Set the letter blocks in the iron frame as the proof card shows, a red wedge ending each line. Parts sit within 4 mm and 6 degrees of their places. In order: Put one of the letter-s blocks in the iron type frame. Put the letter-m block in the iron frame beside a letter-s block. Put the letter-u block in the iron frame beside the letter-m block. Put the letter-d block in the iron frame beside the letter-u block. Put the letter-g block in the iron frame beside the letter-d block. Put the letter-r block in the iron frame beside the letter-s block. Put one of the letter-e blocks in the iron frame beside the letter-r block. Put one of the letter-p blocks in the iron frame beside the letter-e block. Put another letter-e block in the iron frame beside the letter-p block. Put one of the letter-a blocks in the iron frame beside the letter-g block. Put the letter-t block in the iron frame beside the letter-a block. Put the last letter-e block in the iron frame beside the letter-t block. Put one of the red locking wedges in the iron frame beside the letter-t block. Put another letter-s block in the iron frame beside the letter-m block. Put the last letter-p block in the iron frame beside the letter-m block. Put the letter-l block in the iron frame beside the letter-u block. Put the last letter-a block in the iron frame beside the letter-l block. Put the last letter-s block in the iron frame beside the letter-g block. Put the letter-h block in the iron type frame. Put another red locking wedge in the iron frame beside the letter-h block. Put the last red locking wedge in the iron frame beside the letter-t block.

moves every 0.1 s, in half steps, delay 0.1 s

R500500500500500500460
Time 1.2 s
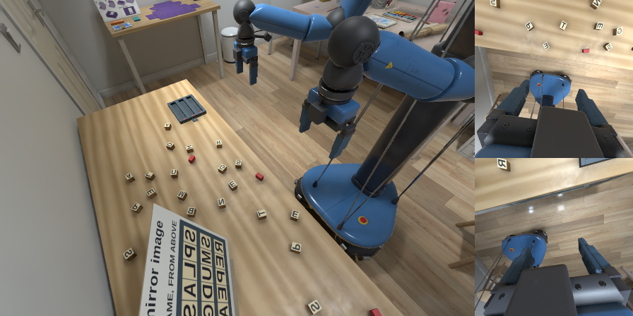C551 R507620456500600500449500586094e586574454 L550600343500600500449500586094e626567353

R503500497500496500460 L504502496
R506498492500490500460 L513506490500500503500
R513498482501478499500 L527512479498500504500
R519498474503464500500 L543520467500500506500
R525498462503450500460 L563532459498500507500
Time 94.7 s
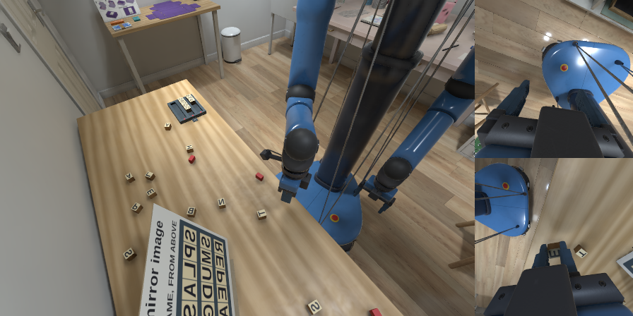C551 R533651340499600498455498411025e553615418 L629709358500600500432500574094e676603401

R433500600500512503500
R431500602500512503500
R431502602498512504500
R431502602498512504500
R431500602498512504500
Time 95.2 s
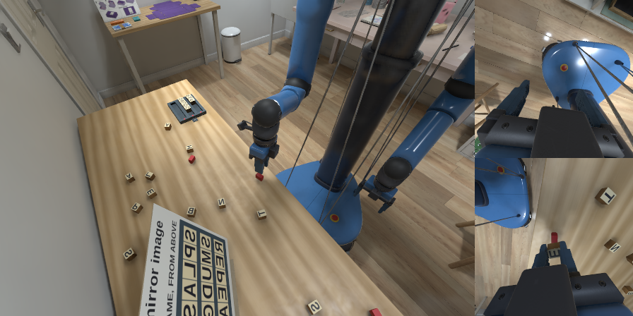C551 R514651368496600496445495416025e557618436 L629709358500600500432500574094e676603401

R431500602498512504500
R431500602498512504500
R431500602498512504500
R430500600498512504500
R428500602498512504500
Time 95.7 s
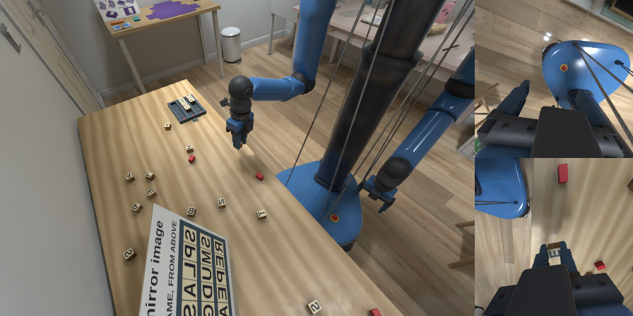C551 R495651396493600494436491423025e562618442 L629709358500600500432500574094e676603401

R430500603498512504500
R431500602498512504500
R428500602500512503500
R428500602500512503500
R430500603498512504500
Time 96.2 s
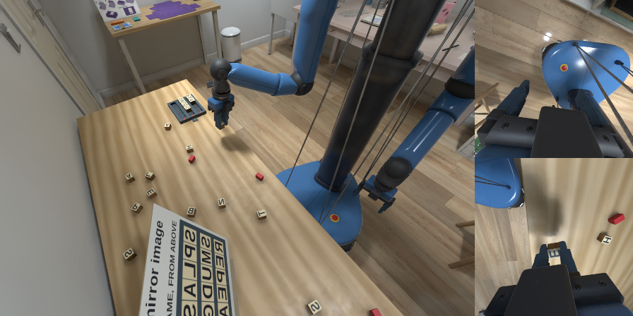C551 R476650425490599492428487432025e556618440 L629709358500600500432500574094e676603401

R430500603498512504500
R428500602498512504500
R428498602498512504500
R430498603499510501500
R433498597499510501500
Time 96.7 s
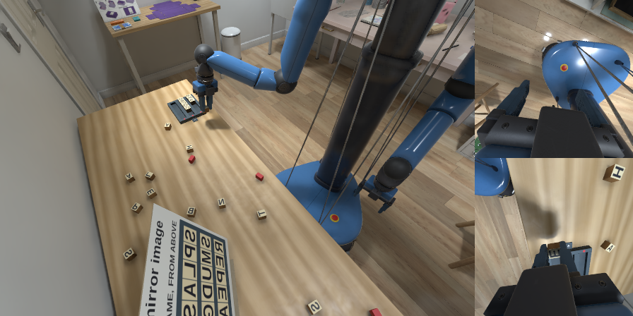C551 R458650453486599491422483440025e538616445 L629709358500600500432500574094e676603401

R438500589497510503500
R452504571498508504500
R463510551500506503500
R478514529
R490516512500502500500
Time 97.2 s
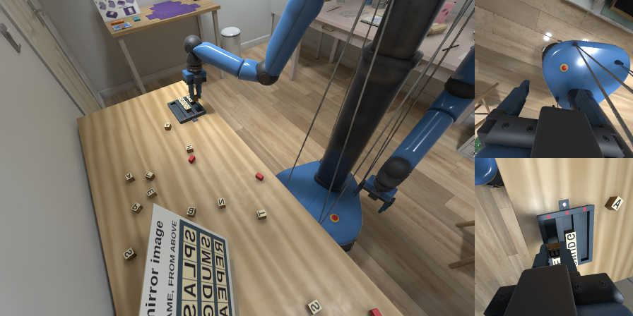C551 R444652472484598490418481447025e527612452 L629709358500600500432500574094e676603401

R497510503
hold
hold
R500500500
hold
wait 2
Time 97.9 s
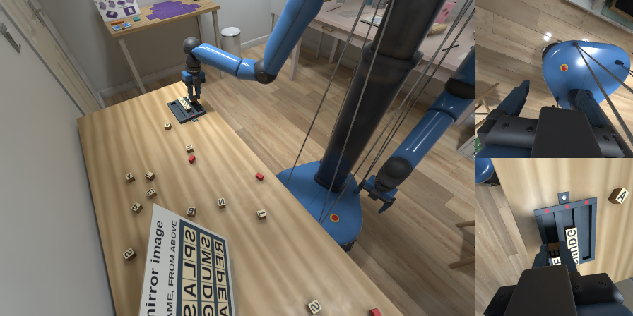C551 R444654473484598490417481447025e527611452 L629709358500600500432500574094e676603401

R497510497
R494522497499502499500
R497522497
R500516500
hold
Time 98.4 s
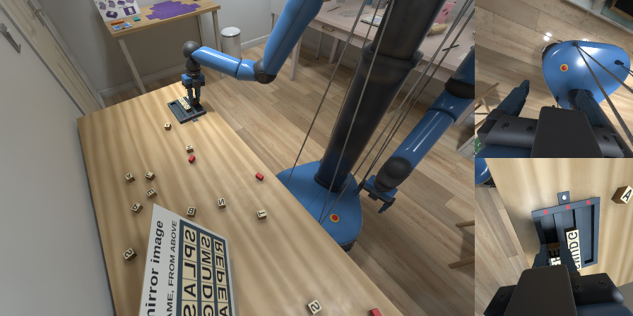C551 R443659473485598489417481448025e526611452 L629709358500600500432500574094e676603401

R503504503
R501506501504500493500
R499510499509500486500
R497512500513500479500
R496512501515500478500
